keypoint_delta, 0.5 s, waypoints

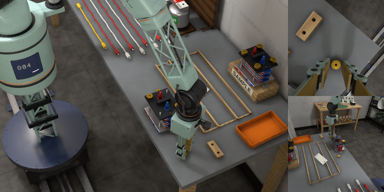R 150 1390 925, 0 100 0, -54 0 -84, 35. Base. Camera 1428, -1 75 66, 100 1 0

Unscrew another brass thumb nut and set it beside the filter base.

R499340508520499478480500524 B500500500
